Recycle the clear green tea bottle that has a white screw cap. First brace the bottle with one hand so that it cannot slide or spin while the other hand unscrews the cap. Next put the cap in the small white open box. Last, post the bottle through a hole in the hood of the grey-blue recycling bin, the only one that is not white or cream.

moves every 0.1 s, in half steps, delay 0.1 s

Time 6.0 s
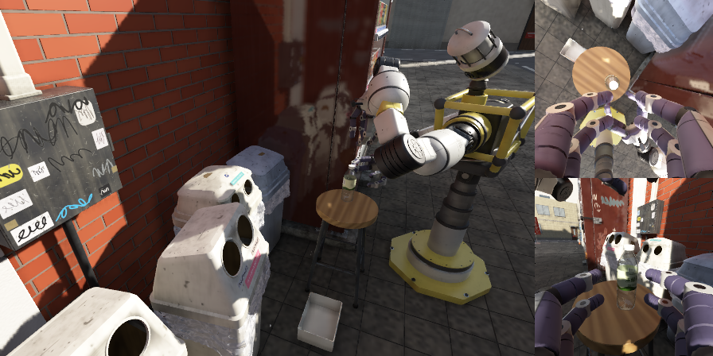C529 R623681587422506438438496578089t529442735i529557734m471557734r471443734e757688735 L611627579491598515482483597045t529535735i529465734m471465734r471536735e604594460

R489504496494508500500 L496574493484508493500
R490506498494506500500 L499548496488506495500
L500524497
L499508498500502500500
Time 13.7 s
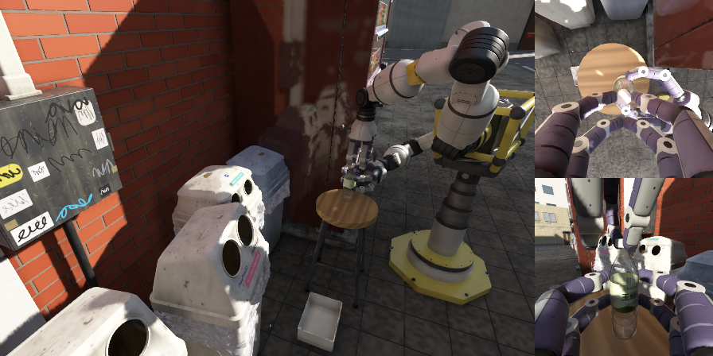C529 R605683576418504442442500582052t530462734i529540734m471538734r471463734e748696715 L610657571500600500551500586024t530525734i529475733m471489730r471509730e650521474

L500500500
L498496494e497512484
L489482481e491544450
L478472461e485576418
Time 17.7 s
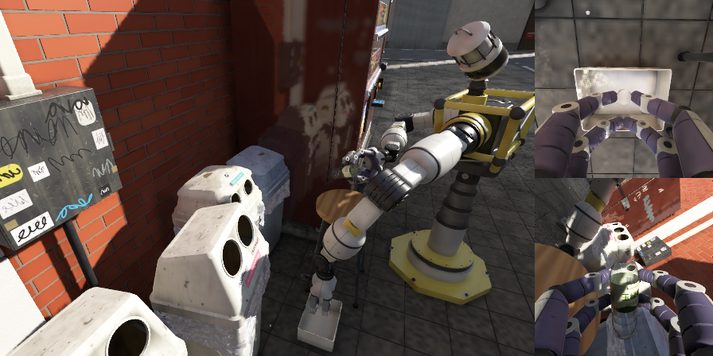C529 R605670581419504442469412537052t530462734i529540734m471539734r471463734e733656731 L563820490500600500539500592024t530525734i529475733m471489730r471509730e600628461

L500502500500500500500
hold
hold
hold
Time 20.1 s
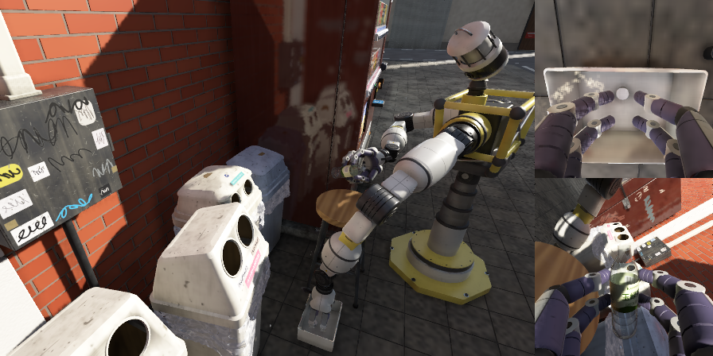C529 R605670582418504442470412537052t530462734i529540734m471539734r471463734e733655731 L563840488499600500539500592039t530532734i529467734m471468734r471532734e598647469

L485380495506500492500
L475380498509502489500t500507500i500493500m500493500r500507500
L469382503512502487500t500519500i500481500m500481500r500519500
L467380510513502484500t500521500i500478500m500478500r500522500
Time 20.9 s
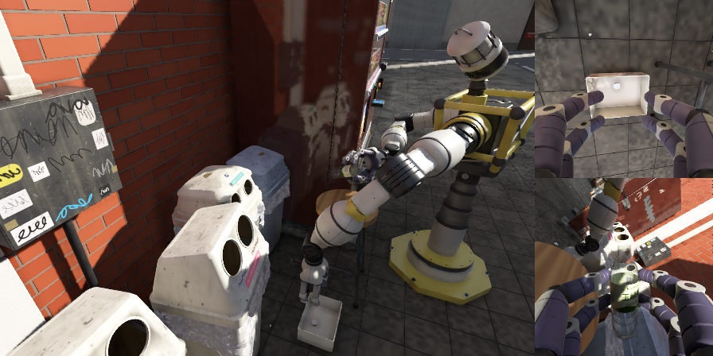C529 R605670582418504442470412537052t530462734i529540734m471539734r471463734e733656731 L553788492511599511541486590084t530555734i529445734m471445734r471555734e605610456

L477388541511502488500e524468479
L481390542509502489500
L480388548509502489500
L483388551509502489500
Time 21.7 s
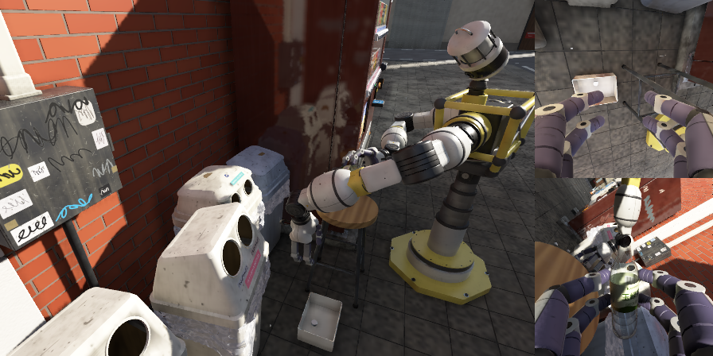C529 R605670582418504442470412537052t530462734i529540734m471539734r471463734e733655731 L546739513523595521541470586084t530555734i529445734m471445734r471555734e613595450

L495396565511502488500
L497398568511502488500
L500398571511502488500
L502398574511502488500
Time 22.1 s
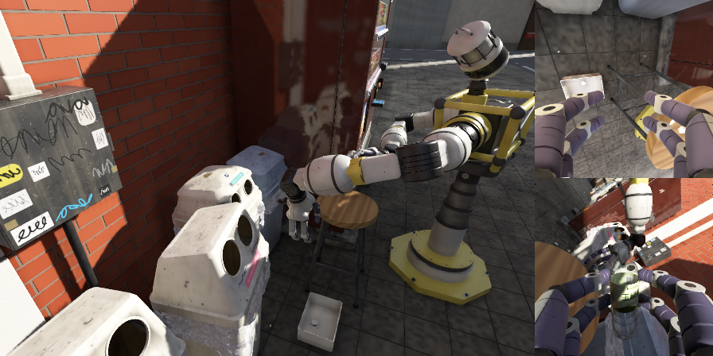C529 R605670581418504442470412537052t530462734i529540734m471539734r471463734e733655731 L545716527529592527540463584084t530555734i529445734m471445734r471555734e614593449

L505404574511504488500
L509404579511504488500
L515410582511504488500
L518412587512504487500
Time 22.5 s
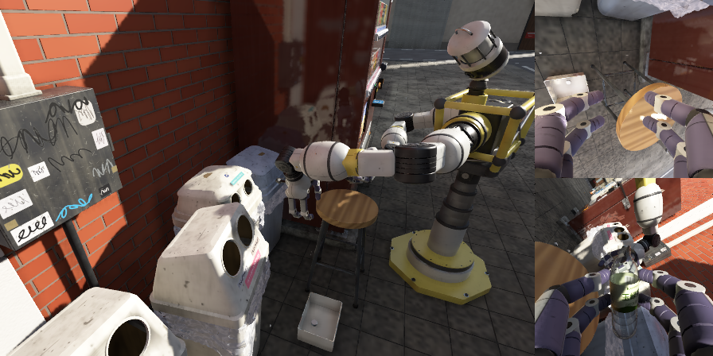C529 R605670581418504442470412537052t530462734i529540734m471539734r471463734e733655731 L547695544535588532539456581084t530555734i529445734m471445734r471555734e612596451

L525418589511504485500e471546519
L532422591512504487500
L541432594512504487500
L549444595514504486500
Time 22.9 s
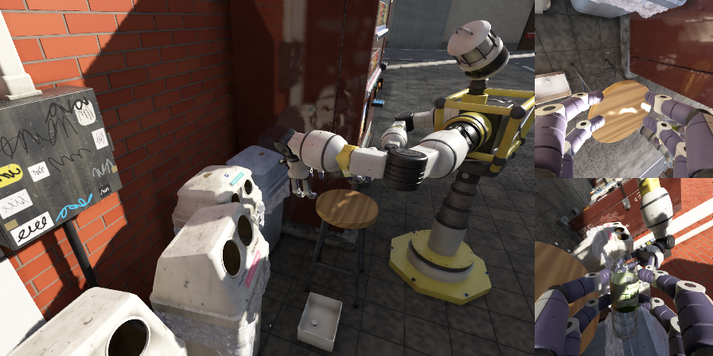C529 R605670581418504442470412537052t530462734i529540734m471539734r471463734e733655731 L553677563542583536537448577084t530555734i529445734m471445734r471555734e607603454

L559460594515504484500
L568472592515504484500
L567486582512502487500
L557498564512502490500
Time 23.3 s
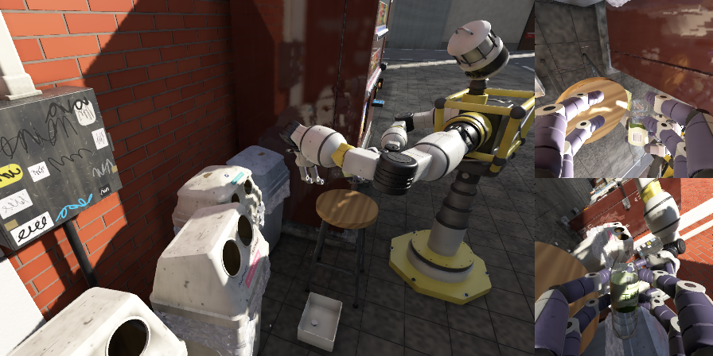C529 R605670582418504442470412537052t530462734i529540734m471539734r471463734e733655731 L567669583550576541534439571084t530555734i529445734m471445734r471556734e602609459

L543502542511502491500
L529504528
L513502512506500495500
L504500505
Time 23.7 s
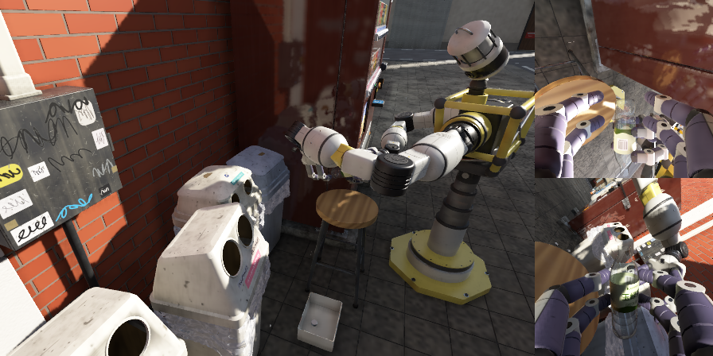C529 R605670581418504442470412537052t530462734i529540734m471539734r471463734e733655731 L575669592554572544532434568084t530555734i529445734m471445734r471555734e601611460

hold
hold
L507508505500500500500
L513516510t500496500i500507500m500506500r500493500
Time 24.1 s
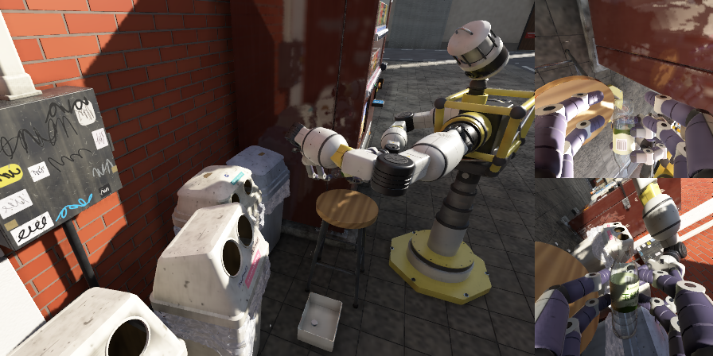C529 R605670582418504442470412537052t530462734i529540734m471539734r471463734e733655731 L575669592554571545531433567084t530555734i529445734m471445734r471555734e601611460

L520526517t500498500i500502500m500502500r500497500
L524532522t500494499i500509499m500509499r500491499
L528536524t500501500i500498500m500499500r500501500
L525532521t500497500i500502500m500502500r500498500
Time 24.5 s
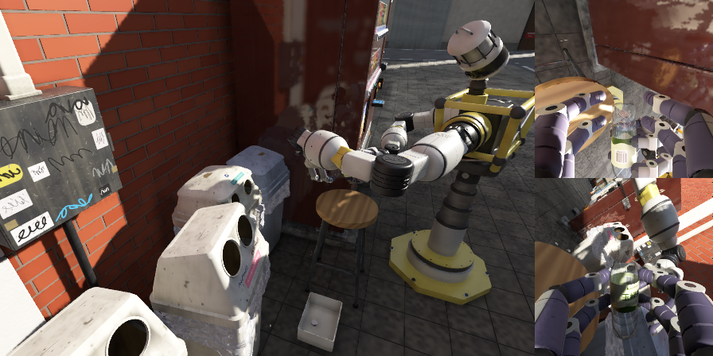C529 R605670582418504442470412537052t530462734i529540734m471539734r471463734e733655731 L580675596555571545531433568074t530550734i529451734m471451734r471549734e600612461

L521526516t500497500i500505500m500504500r500495500
L515520511t500497501i500504501m500504501r500496501
L509512508t500496501i500504501m500504501r500496501
L507506505t500496500i500504500m500504500r500496500
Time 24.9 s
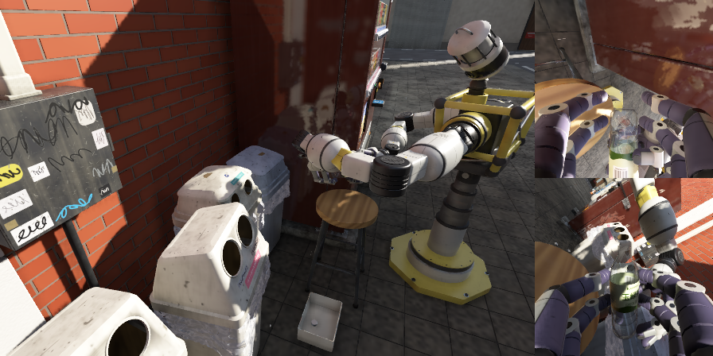C529 R605670581418504442470412537052t530462734i529540734m471539734r471463734e733655731 L584681599555571545531433568069t530548734i529454735m471453734r471546735e600613461

L501502502t500495500i500506500m500505500r500494500
Lt500495500i500506500m500505500r500494500
Lt500495500i500505500m500505500r500495500
Lt500495500i500505500m500505500r500499500
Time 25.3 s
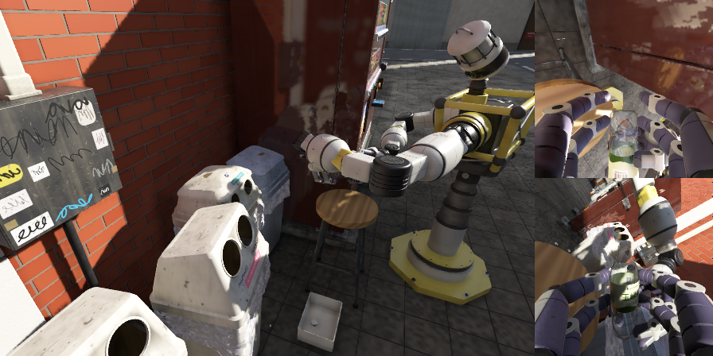C529 R605670581418504442470412537052t530462734i529540734m471539734r471463734e733655731 L585681600554571545531433567056t530542735i529460735m471458735r471541735e600613461

Lt500495500i500505500m500505500
Lt500495500i500505500m500499500
Lt500495500i500505500m500499500
Lt500495500i500505500
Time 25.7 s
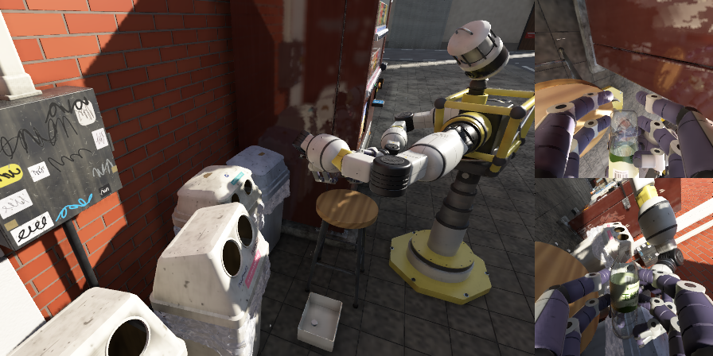C529 R605670582418504442470412537052t530462734i529540734m471539734r471463734e733655731 L585681600554571545531433567044t530535734i529466735m471460735r471541735e600613461

Lt500495500i500505500
Lt500495500i500505500
Lt500495500i500505500
Lt500495500i500505500
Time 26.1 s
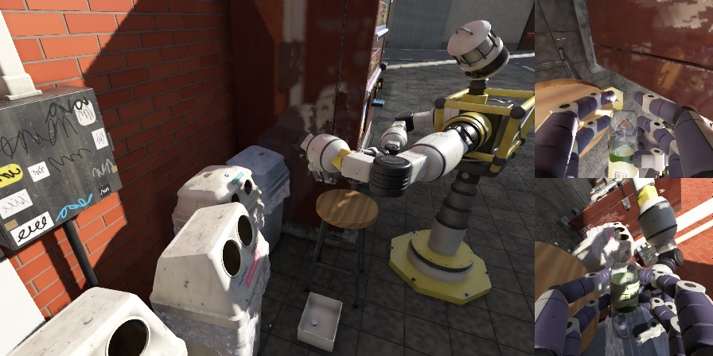C529 R605670582418504442470412537052t530462734i529540734m471539734r471463734e733655731 L585681600554571545531433567032t530529734i529472735m471459735r471541735e600613461

Lt500495500i500505500
Lt500495500i500505500
Lt500495500i500505500
Lt500495500i500505500
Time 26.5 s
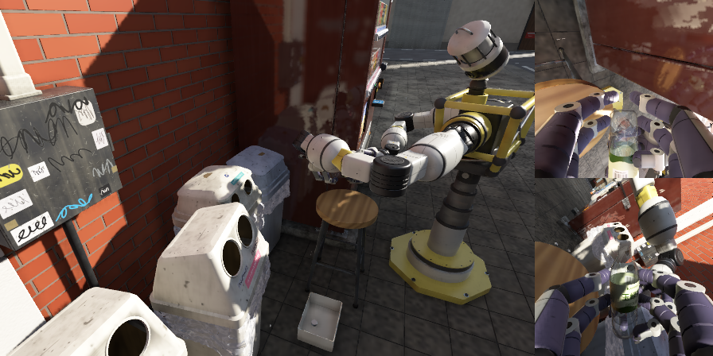C529 R605670582418504442470412537052t530462734i529540734m471539734r471463734e733655731 L585681600554571545531433567019t530522734i529478735m471459735r471541735e600613461

Lt500495500i500505500
Lt500495500i500505500
Lt500495500i500505500
Lt500495500i500505500
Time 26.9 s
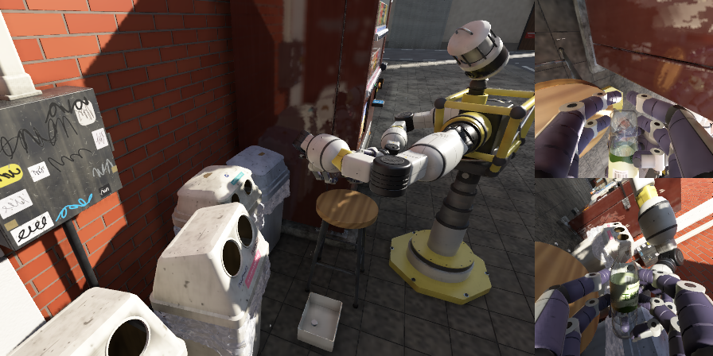C529 R605670582418504442470412537052t530462734i529540734m471539734r471463734e733655731 L585681600554571545531433567007t530516734i529484735m471459735r471541735e600613461

Lt500495500i500506500
Lt500495500i500505500
Lt500496498i500507497m500509498r500491498
Lt500491495i500515492m500518495r500482495
Lt500498498i500506496m500508498r500491498
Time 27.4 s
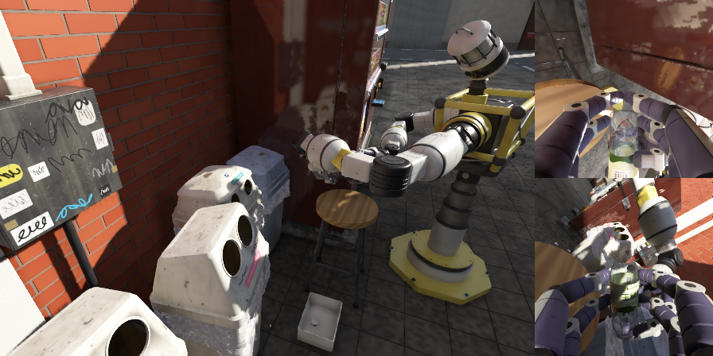C529 R605670582418504442470412537052t530462734i529540734m471539734r471463734e733655731 L585681600554571545531433567000t530511734i529489735m471461735r471540735e600613461

Lt499500500i500501499m500503499r500496499
Lt500501500i500500499
hold
Lm500504499
Lt500497498i500506498m500508498r500492498
Lt500490496i500515494m500517495r500483495
Lt500490496i500516493m500519495r500481495
Lt500496499i500507498m500510498r500490498
Lt500502500i500499500m500503499r500497499
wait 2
Lt500497499i500504498m500508498r500492498
Lt500491496i500513494m500517495r500483495
Lt500485493i500521490m500525492r500475492
Lt500492497i500513495m500517496r500483496
Lt500499500i500504499m500508499r500492499
Lt500502501i500498501m500503500r500497500
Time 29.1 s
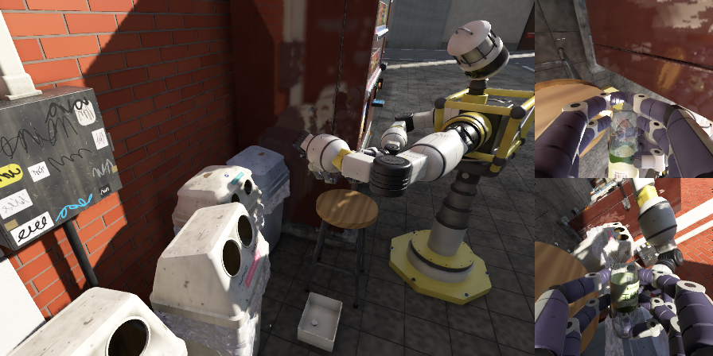C529 R605670581418504442470412537051t530463734i529540734m471539734r471463734e733655731 L585681600554571545531433567000t530511733i529490733m471462734r471539734e600613461

Lt500502500
hold
Lt500497498i500505497m500509497r500490497
Lt500490496i500514494m500519495r500481495
Lt500486494i500520490m500525492r500475492
Lt500490496i500514494m500519494r500480494
Lt500497499i500505498m500510497r500489497
Lt500503501i500497501m500503500r500497500
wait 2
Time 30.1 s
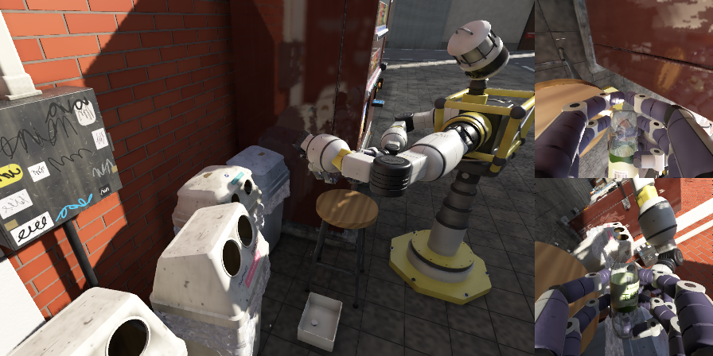C529 R605670582418504442470412537051t530463734i529540734m471539734r471463734e733655731 L585681600554571545531433567000t530513733i529489733m471461735r471539734e600613461

Lt500497498i500505498m500510497r500490497
Lt500490496i500514494m500519495r500481495
Lt500486494i500520491m500525492r500475492
Lt500491496i500513494m500520494r500480494
Lt500498499i500505498m500511497r500489497
Lt500503501i500497501m500503499r500497499
Lt500503501m500503499
Li500497501
Lt500496499i500505499m500509498r500490498
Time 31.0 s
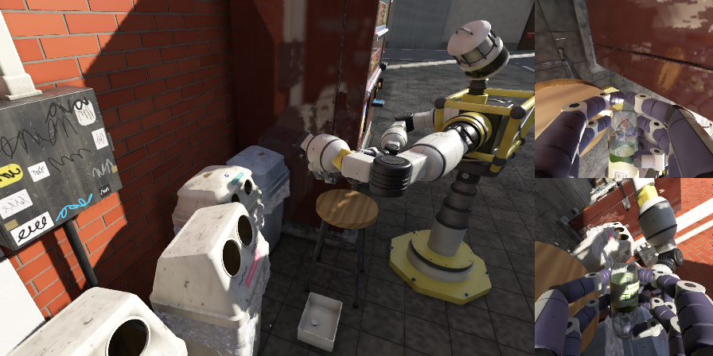C529 R605670582418504442470412537051t530463734i529540734m471539734r471463734e733655731 L585681600554571545531433567000t530514733i529488733m471461734r471539734e600613461

Lt500489496i500514494m500519495r500481495
Lt500485494i500520490m500525492r500475492
Lt500491496i500514493m500520494r500480494
Rt500519494i501478495m501479495r501521494 Lt500498499i500505498m500511497r500489497
Lt500503501i500497501m500503499r500497500
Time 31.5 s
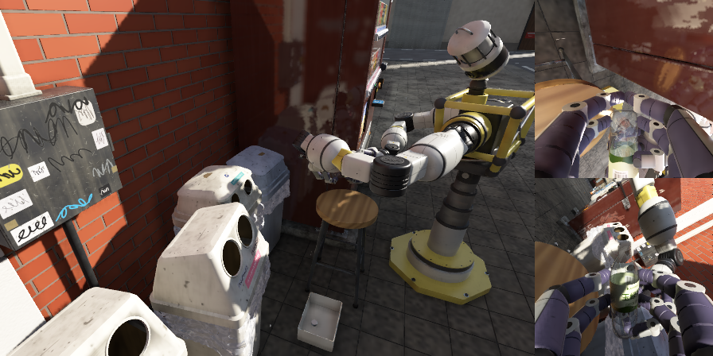C529 R605670582418504442470412537051t530463734i529540734m471539734r471463734e733655731 L585681600554571545531433567000t530513733i529489733m471461734r471539734e600613461

Lt500503500i500497501
hold
Lt500497499i500505498m500510498r500491498
Lt500490497i500514494m500519495r500481495
Lt500485494i500520490m500525492r500475492
Lt500491496i500514494m500520494r500480494
Lt500498499i500505498m500511497r500489497
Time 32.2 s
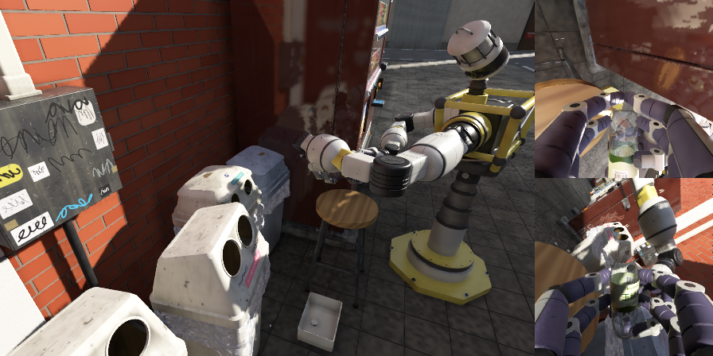C529 R605670582418503442470412537051t530463734i529540734m471539734r471463734e734656731 L585681600554571545531433567000t530511732i529490732m471462734r471538734e600613461

Lt500503501i500497501m500503499r500497499
Lt500503501i500497501
hold
Lt500497499i500505498m500510498r500491498
Lt500490496i500515494m500519495r500481495
Lt500485494i500521491m500525493r500475493
Lt500490496i500514494m500520494r500480495
Lt500497498i500505498m500511497r500489497
Lt500503501i500497502m500503500r500497500
Li500497501
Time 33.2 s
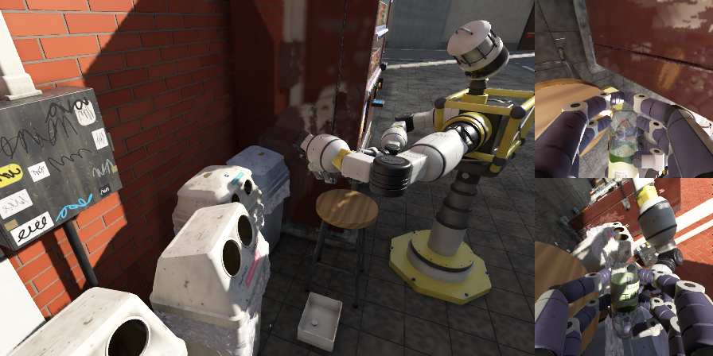C529 R605670582418504442470412537051t530463734i529540734m471539735r471463734e734656731 L585681600554571545531433567000t530513733i529489733m471461735r471539734e600613461

Rt500518494i501477494m501478494r501521494
Lt500497499i500503499m500508498r500492498
Lt500491496i500513494m500517495r500483495
Lt500485493i500521490m500525491r500475492
Lt500489495i500516493m500522493r500479494
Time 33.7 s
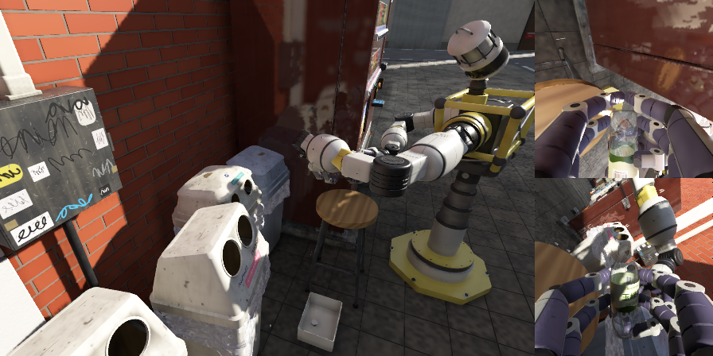C529 R605670582418504442470412537051t530463734i529540734m471539735r471463734e733655731 L585681600554571545531433567000t530511732i529491732m471462734r471538734e600613461

Lt500496498i500506497m500513497r500488497
Lt500502501i500498501m500503500r500496500
Lt500503501i500496502r500497500
Li500497501
Lt500498499i500503499m500509498r500492498
Lt500490496i500513494m500518495r500482495
Lt500485494i500521490m500525492r500475492
Lt500490496i500515493m500521494r500479494
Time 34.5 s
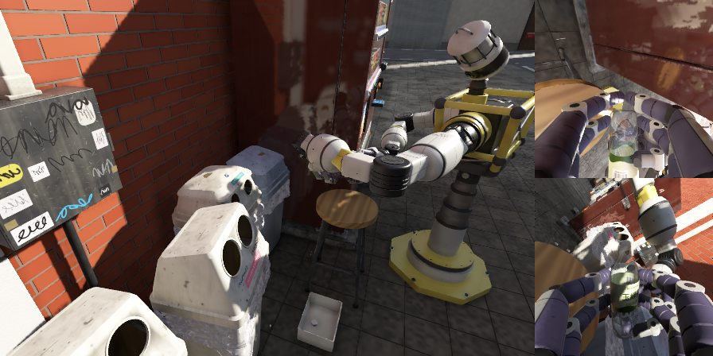C529 R605670582418504442470412537051t530463734i529540734m471539735r471463734e734655731 L585681600554571545531433567000t530512732i529490732m471461735r471539734e600613461

Ri501477494m501478494r501521494 Lt500497498i500506497m500512496r500488497
Ri501477494m501479494r501520494 Lt500504501i500497501m500503499r500497500
Ri501477494m501479494r501520494
Ri501477494m501479494r501521494 Li500497501
Ri501477494m501478494r501521494 Lt500497499i500504499m500509498r500492498
Ri501477494m501478494r501521494 Lt500490496i500514494m500518495r500482495
